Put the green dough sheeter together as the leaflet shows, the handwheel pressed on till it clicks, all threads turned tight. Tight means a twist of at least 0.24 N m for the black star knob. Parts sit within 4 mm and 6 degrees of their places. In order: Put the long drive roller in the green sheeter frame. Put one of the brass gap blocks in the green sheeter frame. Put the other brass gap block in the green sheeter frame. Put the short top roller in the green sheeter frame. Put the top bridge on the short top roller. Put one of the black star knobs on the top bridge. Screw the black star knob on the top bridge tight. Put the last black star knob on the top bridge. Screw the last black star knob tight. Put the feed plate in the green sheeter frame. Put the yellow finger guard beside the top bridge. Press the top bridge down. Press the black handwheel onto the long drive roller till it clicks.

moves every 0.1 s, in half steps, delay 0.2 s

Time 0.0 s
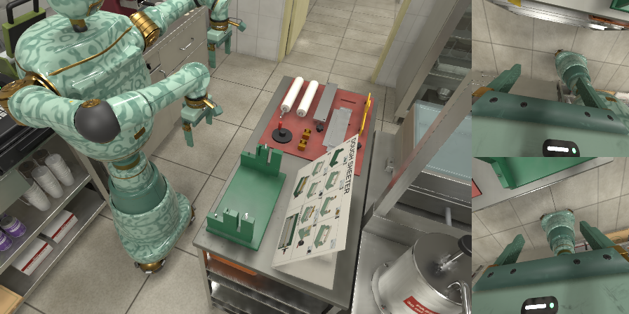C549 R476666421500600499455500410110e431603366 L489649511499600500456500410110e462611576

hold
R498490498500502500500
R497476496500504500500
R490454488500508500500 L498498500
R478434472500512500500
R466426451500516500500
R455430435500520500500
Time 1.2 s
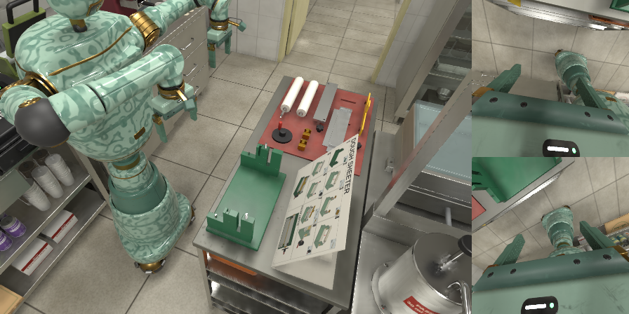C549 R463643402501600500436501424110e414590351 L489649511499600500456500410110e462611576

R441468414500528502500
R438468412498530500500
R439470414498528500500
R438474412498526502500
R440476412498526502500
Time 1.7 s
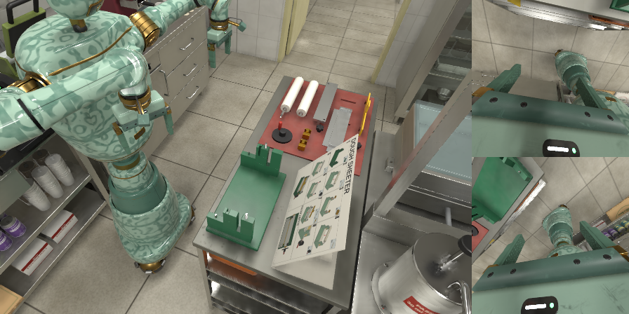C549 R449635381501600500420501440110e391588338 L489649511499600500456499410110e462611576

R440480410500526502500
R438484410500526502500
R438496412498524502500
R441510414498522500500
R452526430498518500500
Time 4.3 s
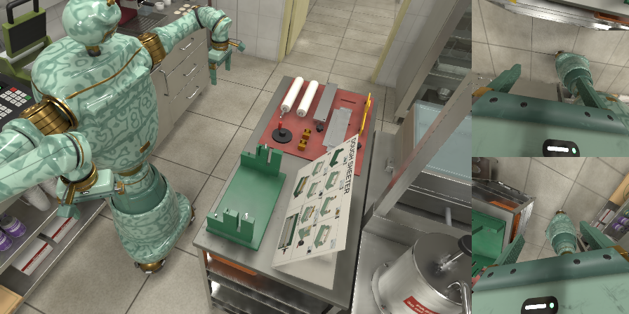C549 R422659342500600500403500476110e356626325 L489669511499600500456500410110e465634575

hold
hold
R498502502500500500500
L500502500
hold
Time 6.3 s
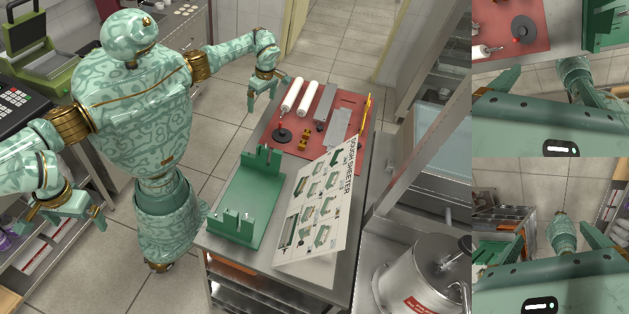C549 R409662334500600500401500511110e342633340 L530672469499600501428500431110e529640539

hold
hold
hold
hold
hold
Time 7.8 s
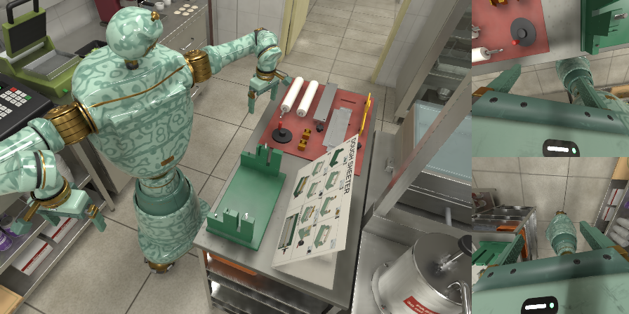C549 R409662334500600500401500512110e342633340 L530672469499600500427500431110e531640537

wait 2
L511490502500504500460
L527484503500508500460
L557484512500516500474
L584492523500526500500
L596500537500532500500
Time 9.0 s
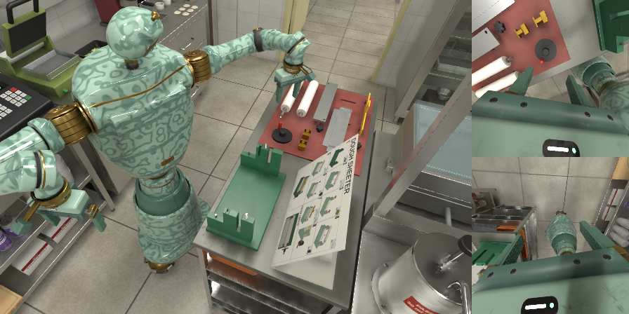C549 R409662334500600500401500512110e342633340 L556670479499600501409499458066e529641540

L547522587502540498500
L537522589502540498500e471516532
L525526593500538498500e465522533
Re502504498 L516530595500538498500e462526534
Re502500498 L504534599502538500500e454530535
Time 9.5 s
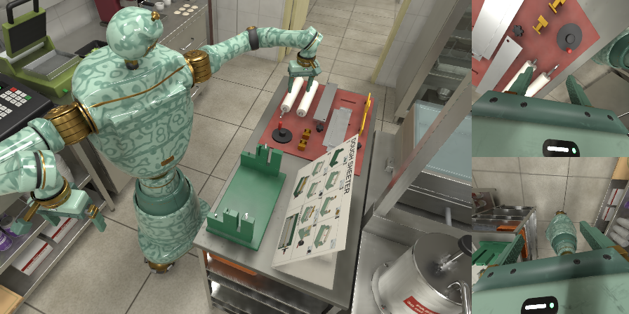C549 R409662334500600500401500512110e342633340 L571676500499600500400499492066e522643547

L492542601502538500500
L483554595502536500500
L480562579500532500500
L484564554500526500500e458550516
L487558531502518500500e474548505
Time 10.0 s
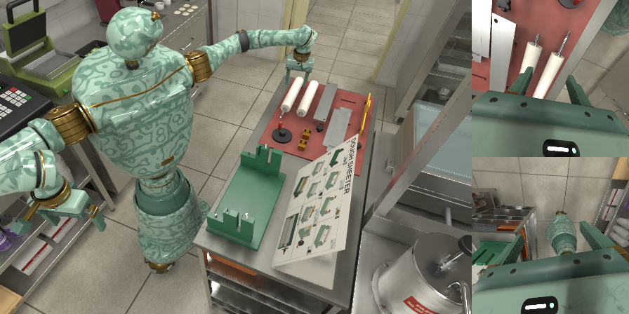C549 R409662334500600500401500512110e342634340 L571686525499600500403499526066e510652556

L494544511502510500500
L496530503
L500516500
L500508500500500498500
hold
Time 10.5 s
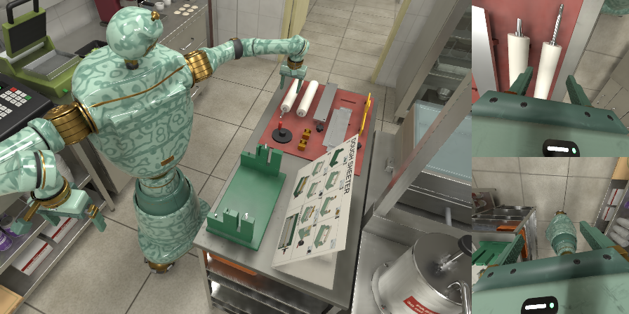C549 R409662334500600500401500512110e342633340 L568700533499600501408499540066e504661558

hold
hold
L501506508
L506514519
L514526534
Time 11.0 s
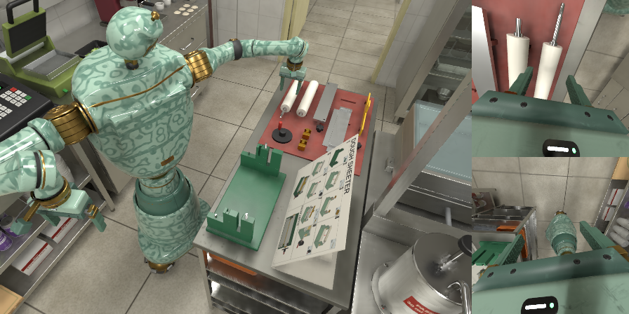C549 R409662334500600500401500512110e342633340 L569701533500600501408500540066e503662558

L523536549e502524491
L528548564e504532487
L531556569498500498500e509536482
L525560558e509534482
L515558538
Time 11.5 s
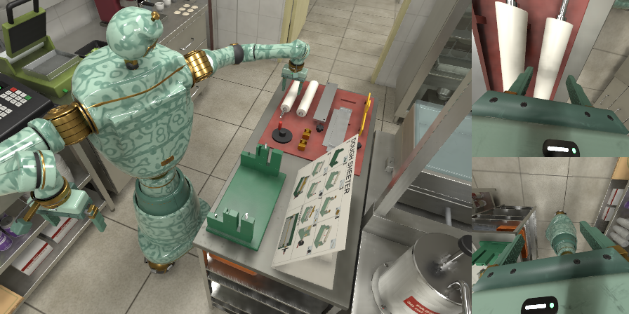C549 R409662334500600500401500512110e342633340 L574710544500600500408500540066e504667556

L507546517
L503530506
L500514502
hold
hold
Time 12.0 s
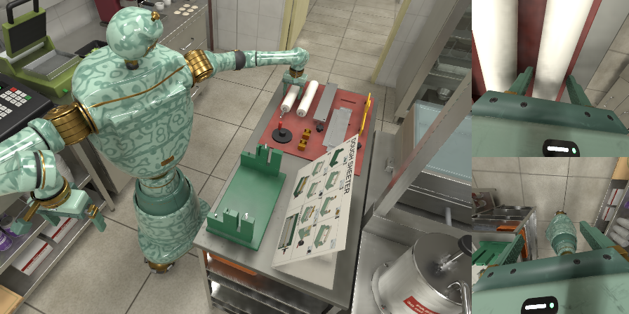C549 R409662334500600500401500512110e342633340 L577722551500600499408500540066e505672553

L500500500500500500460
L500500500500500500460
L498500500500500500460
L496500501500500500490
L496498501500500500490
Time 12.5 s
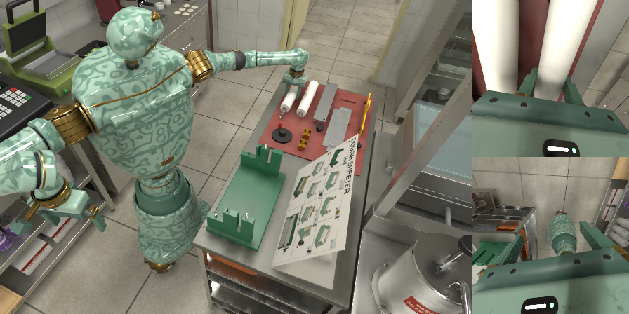C549 R409662334500600500401500512110e342633340 L578722551501600499408501540048e505673553

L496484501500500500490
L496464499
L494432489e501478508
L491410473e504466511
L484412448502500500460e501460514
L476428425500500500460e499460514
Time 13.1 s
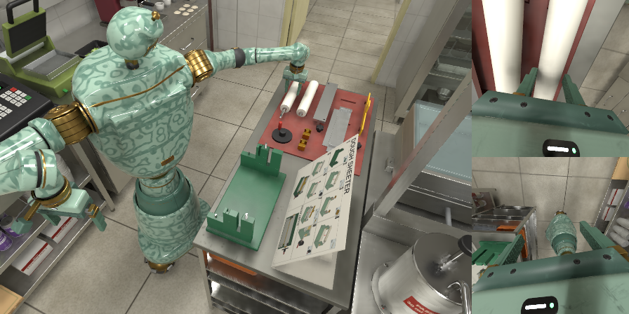C549 R409662335500600500401500512110e342633340 L577716551501600499408501539050e505670554

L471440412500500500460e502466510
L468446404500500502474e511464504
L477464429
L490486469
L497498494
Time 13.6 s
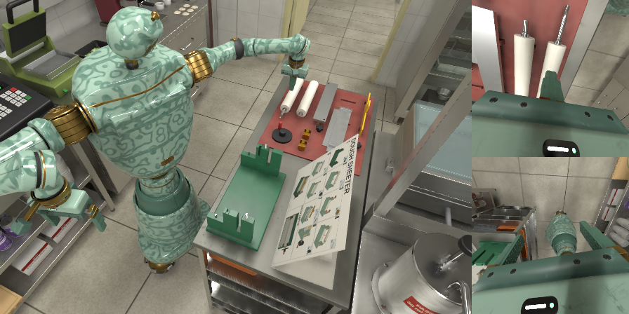C549 R409662334500600500401500512110e342633340 L570696529502600501408501540000e505661557

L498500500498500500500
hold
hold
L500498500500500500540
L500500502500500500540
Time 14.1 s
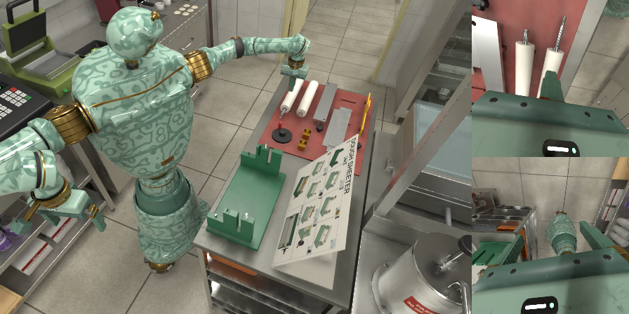C549 R409662334500600500401500512110e342633340 L569695527501600501408501540000e506659557

L500500500500500500540
L500500500500500500526
hold
hold
L499502504
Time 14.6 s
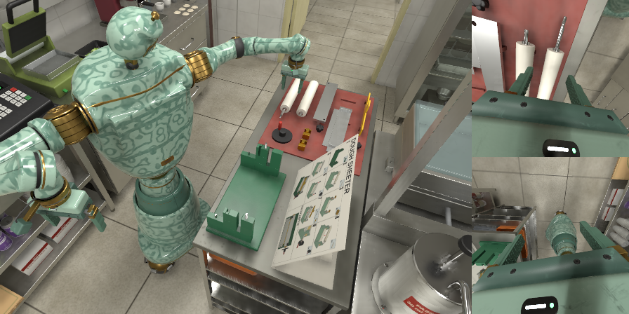C549 R409662334500600500401500512110e342633340 L569696528501600501408501540066e506659557

L502506510
L506518521
L511530535
L515542550
L520552561e493536493
L521558567500500500500e498542488
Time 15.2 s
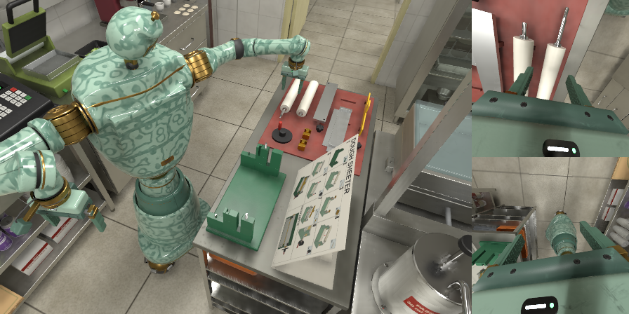C549 R409662334500600500401500512110e342633340 L570699532501600500408501540066e505661557

L521560569e501538486
L517560558500502500500e503532485
L511558537e502528487
L506550519e498524490
L501534508
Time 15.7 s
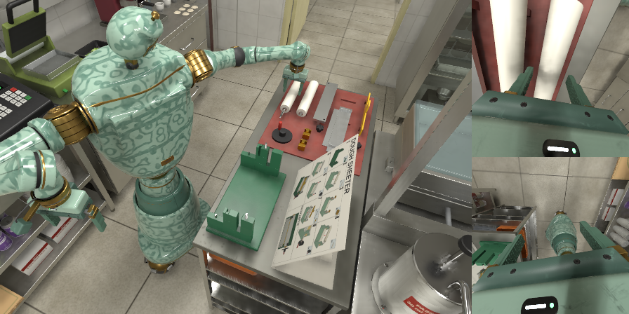C549 R409662334500600500401500512110e342633340 L576714548500600499408500540066e505670554

L500518502
hold
hold
L500500500
hold
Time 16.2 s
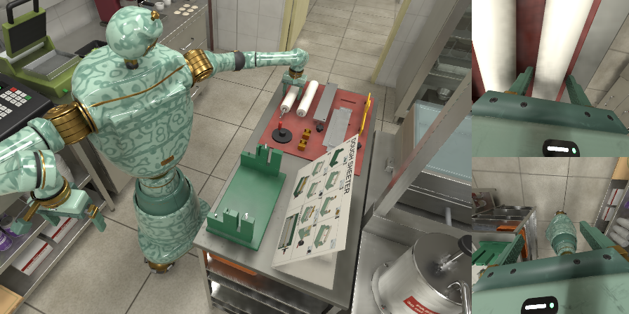C549 R409662334500600500401500512110e342633340 L577722551500600500409500540066e505673553

L498500500500500500460
L498500500500500500460
L500498500500500500460
L496500503500500502490
L496492503500500500490
L496476503500500500490
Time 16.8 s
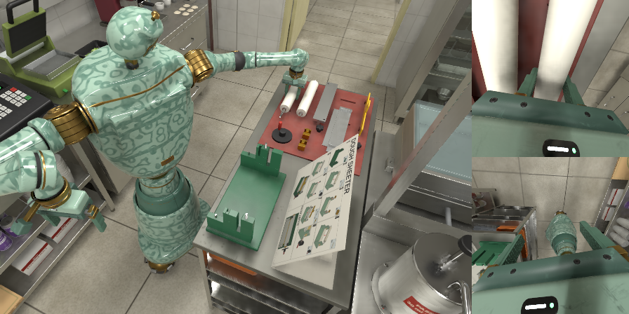C549 R409662334500600500401500512110e342633340 L577722550501600500408501540048e505673553

L495448495
L492418481e502470512
L488400457e502466512
L481406432e503458514
L474422415
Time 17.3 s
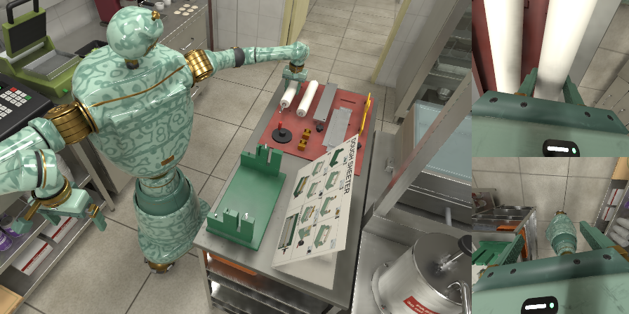C549 R409662335500600500401500512110e342633340 L575712549500600500408501540048e504670555

L470436406500500500500
L469442400e511462504
L466448394500502500500e520468496
L466452394500502500500
L466452392
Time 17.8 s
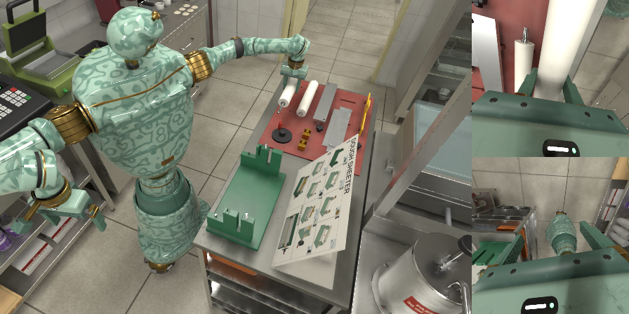C549 R409662334500600500401500512110e342633340 L568695526501600501408501539048e505660558

L464456393
L464458393
L464460393500500500500e550472464
L464460393
L464460393500502498500
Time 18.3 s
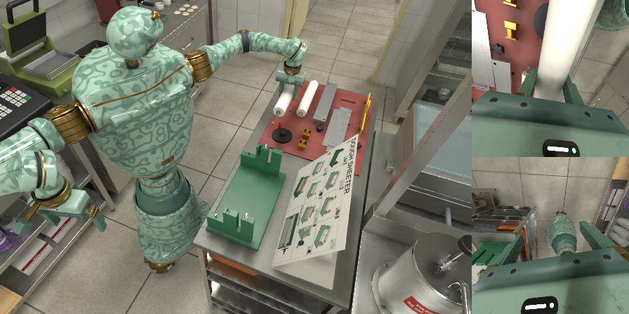C549 R409662334500600500401500512110e342633340 L559686499501600501408500539048e514650554

L461462391
L462464393
L462464393500500500500
L461464391
L461466391
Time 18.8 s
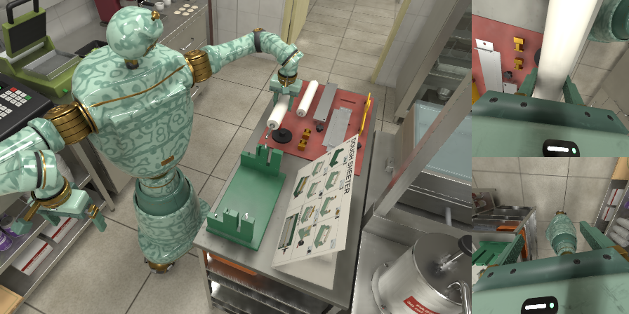C549 R409662334500600500401500512110e342633340 L550678471501600502408500539048e529642540

L462466393
L462466393e532456400
L460468394e525456396
L459468392500500498500e519460393
L461470391e510464390
